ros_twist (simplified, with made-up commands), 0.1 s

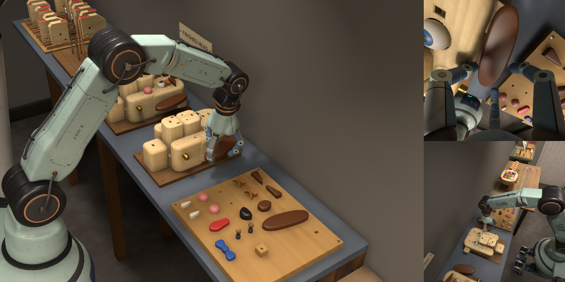R 495 97 71, -10 7 -99, 14 -99 -8, 62, tips 0 -41 146, 33 20 146, -32 20 146. Base. Camera -16 -933 957, 35 73 -59, 91 -42 2

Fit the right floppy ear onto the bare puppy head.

twist: {linear: {x: 0.001, y: 0.000, z: 0.030}, angular: {x: 0.00, y: 0.00, z: 0.00}}
gripper: {position: 0.071}
thumb: {thumb_x: 0.000, thumb_y: -0.013, thumb_z: 0.003}
index: {index_x: 0.000, index_y: 0.000, index_z: 0.000}
middle: {middle_x: 0.012, middle_y: -0.004, middle_z: 0.007}
cmd_vel: {linear: {x: 0.000, y: 0.000}, angular: {z: 0.00}}
